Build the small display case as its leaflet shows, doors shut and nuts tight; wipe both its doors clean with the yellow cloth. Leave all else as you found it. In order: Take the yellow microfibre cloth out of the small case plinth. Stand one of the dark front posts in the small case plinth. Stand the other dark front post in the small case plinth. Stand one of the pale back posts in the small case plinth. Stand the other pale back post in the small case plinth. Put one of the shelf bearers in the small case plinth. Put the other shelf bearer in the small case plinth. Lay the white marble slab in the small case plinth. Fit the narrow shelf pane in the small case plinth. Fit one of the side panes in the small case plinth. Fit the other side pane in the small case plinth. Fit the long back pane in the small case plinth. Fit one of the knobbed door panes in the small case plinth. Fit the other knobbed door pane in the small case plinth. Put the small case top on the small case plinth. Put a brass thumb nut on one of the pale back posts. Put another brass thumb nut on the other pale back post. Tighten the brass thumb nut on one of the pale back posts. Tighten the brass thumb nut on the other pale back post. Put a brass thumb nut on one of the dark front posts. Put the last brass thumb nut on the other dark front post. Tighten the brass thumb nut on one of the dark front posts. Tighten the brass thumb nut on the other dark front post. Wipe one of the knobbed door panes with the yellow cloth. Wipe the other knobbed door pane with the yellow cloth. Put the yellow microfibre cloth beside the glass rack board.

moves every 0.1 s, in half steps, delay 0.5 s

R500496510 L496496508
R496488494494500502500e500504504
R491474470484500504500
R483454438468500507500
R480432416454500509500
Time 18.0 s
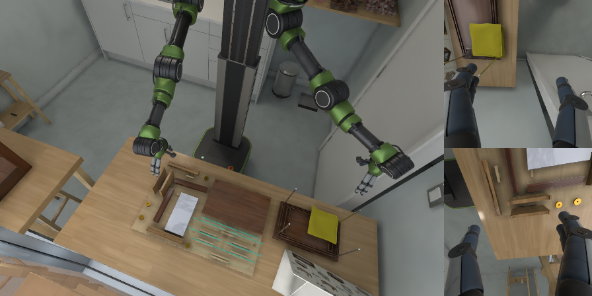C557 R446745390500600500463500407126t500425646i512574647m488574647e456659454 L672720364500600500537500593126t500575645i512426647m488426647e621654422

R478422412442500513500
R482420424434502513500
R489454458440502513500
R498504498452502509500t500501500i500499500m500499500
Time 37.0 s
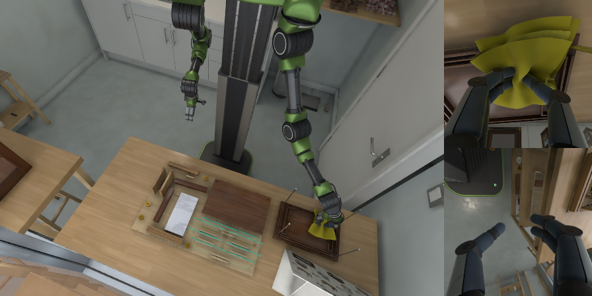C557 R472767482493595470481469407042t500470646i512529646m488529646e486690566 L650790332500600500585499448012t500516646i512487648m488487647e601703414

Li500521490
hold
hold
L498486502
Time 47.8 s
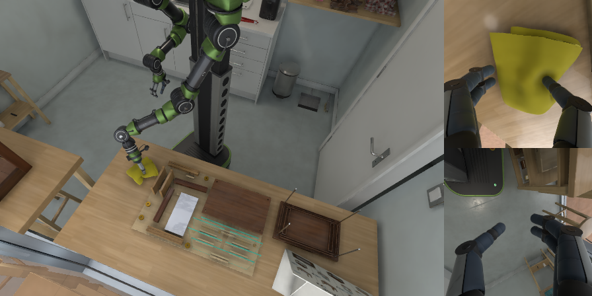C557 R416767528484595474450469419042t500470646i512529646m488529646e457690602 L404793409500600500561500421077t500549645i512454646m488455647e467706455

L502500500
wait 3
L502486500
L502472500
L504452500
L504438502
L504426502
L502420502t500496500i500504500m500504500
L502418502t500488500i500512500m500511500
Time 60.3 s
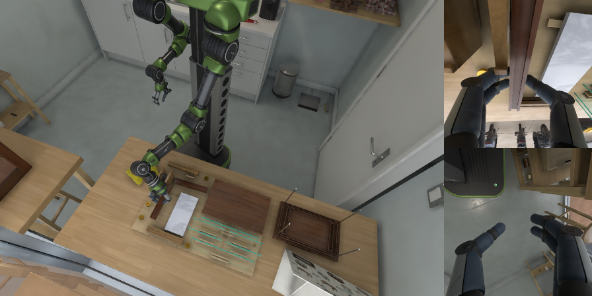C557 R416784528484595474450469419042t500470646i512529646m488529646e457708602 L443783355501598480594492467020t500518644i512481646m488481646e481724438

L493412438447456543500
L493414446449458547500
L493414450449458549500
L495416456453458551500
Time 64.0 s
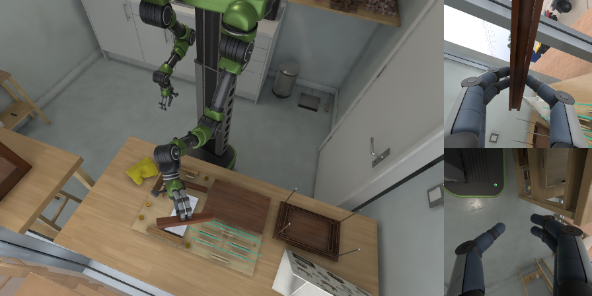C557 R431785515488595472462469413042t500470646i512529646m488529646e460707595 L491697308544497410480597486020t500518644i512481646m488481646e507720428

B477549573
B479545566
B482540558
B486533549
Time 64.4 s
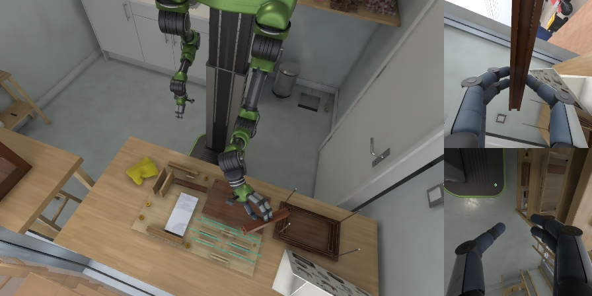C557 R457784499494595470482469407042t500470646i512529646m488529646e469707584 L562697310562497422483597482020t500518644i512481646m488481646e551720432

B489526539
B492518527
B496509513
hold
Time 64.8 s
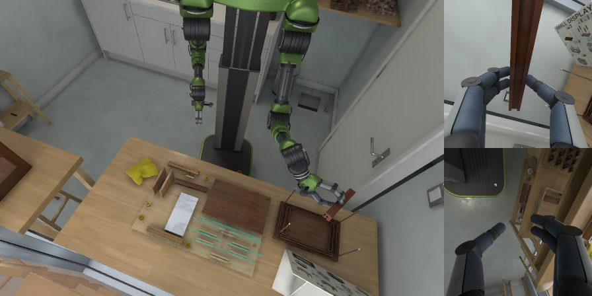C557 R486784490500595469503469405042t500470646i512529646m488529646e479707575 L629697328578497437487597479020t500518644i512481646m488481646e591720444

hold
L494498500500498500500
hold
hold
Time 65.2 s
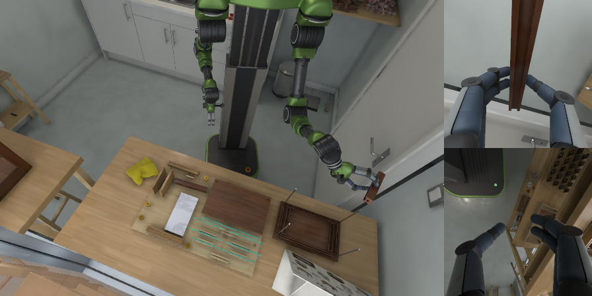C557 R503784488504595469514469406042t500470646i512529646m488529646e486708571 L664697344585497447490597478020t500518644i512481646m488481646e612720454

hold
L502498504
hold
hold
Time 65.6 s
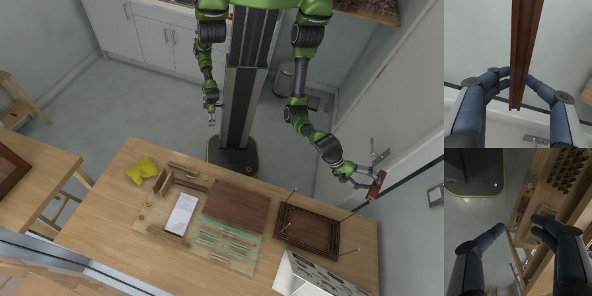C557 R502785488505595469515469406042t500470646i512529646m488529646e486708571 L664696345585497447490597478020t500518644i512481646m488481646e613720455

hold
R500508502e500508500 L500506502e500508500
R500520502e500522500 L500520504e500520500
R500538502e500538500 L500536504e500538500
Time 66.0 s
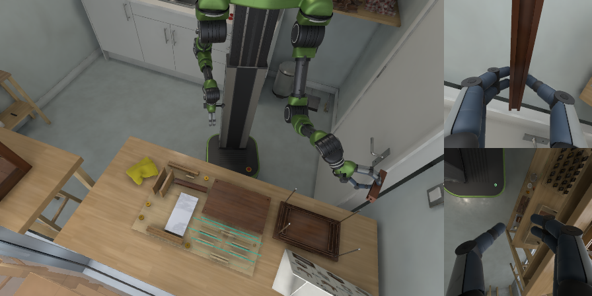C557 R503784488505595469515469406042t500470646i512529646m488529646e485708571 L665697345585497448490597478020t500518644i512481646m488481646e613720455

R500552502e500550498 L500552502e500550502
R500564502e500556498 L500562502t500477491i500523490m500524489e500556502
R500566502e500558498 L500564502e500558504
R500562502e500558498 L500560502e500558502
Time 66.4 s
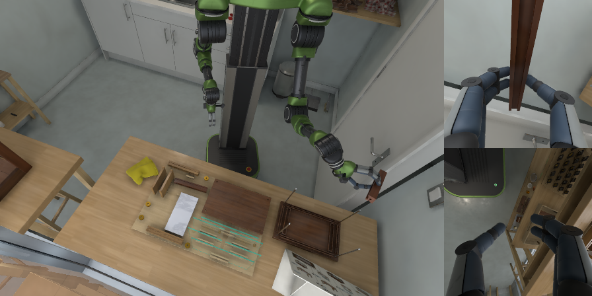C557 R503785488505595469515469406042t500470646i512529646m488529646e486708571 L664697345585497448490597478020t500518644i512481646m488481646e613720455

R500556502e500558500 L500556502e500556500
R500554502e500558500 L500554502e500556500
R500554502e500556500 L500552502t500475489i500521491m500522490e500556498
R500556502e500556500 L500554504e500556500
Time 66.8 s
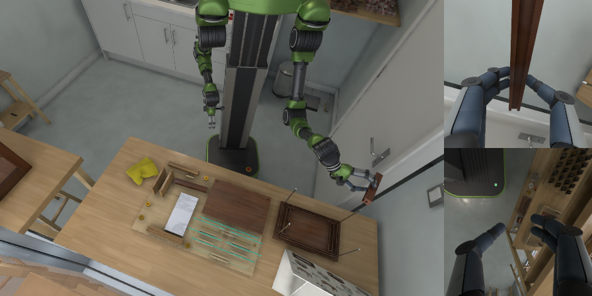C557 R503792488505595469515469406042t500470646i512529646m488529646e486715571 L664704345585497448490597478020t500519644i512482646m488482646e613727455

R500556502e500556500 L500554504e500556500
R500554502e500556500 L500554504e500556500
R500554502e500556500 L500554502e500556500
R500552502e500556500 L500550502e500554498
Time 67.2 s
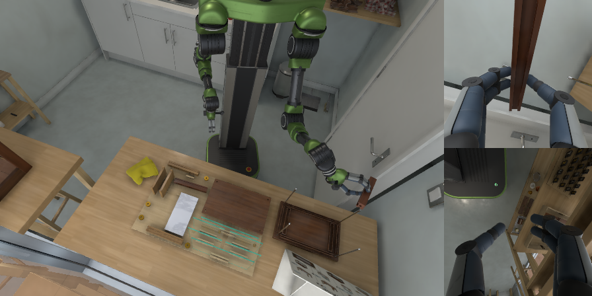C557 R503802488505595469515469406042t500470646i512529646m488529646e485724571 L664714345585497448490597478020t500520645i512482646m488483646e613737455

R500544500e500554502 L500542502e500552494
R500530500e500542502 L500528502e500540494
hold
L500502502
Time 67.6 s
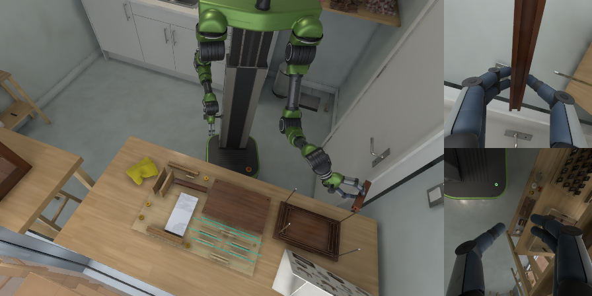C557 R503811488505595469515469406042t500470646i512529646m488529646e485733571 L664723345585497448490597478020t500519645i512482646m488483646e613746455

hold
hold
L502492500490498506500
R500500502 L504482496480494514500
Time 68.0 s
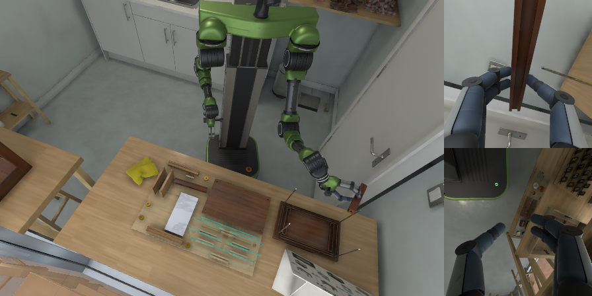C557 R503819488505595469515469406042t500470646i512529646m488529646e485741571 L664731345585497448490597478020t500520645i512482646m488483646e613754455

L506470490466490521500
L510462488457488529500
L510456486449486535500
L512452484445486541500
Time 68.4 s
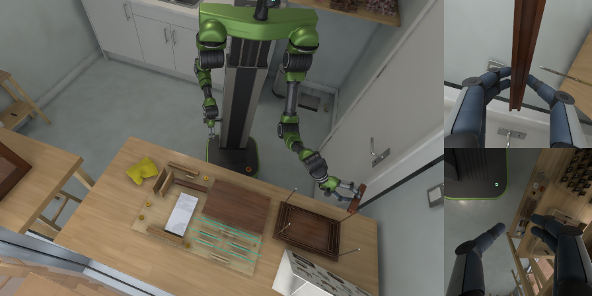C557 R503819488505595469515469406042t500470646i512529646m488529646e485743571 L664731345585497448490597477020t500519645i512482646m488483646e613755455

L512450484441486543500
L512448484441488543500
L510446484441488543500
L510444484441490545500
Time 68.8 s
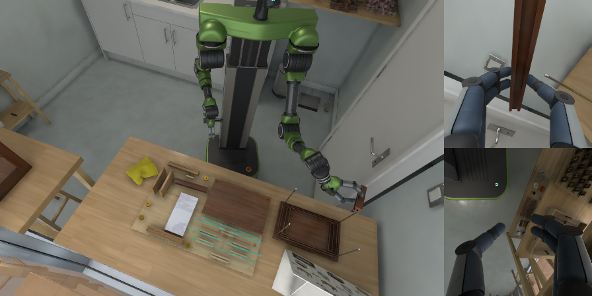C557 R503819488505595469515469406042t500470646i512529646m488529646e485743571 L666727343588498453480589459020t500519645i512482646m488483646e614754453

L510442486441490545500
L510440486441492543500
L510438486439494541500
L510446486441496537500
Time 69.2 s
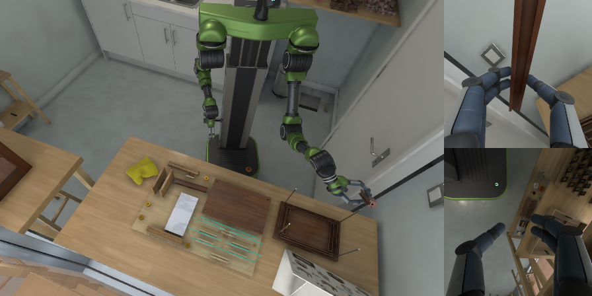C557 R503819488505595469515469406042t500470646i512529646m488529646e485742571 L668719341592505460467565432020t500519645i512482646m488483646e615751449

L508482490455496527500
L506522494472498515500
L502550498
L502554500
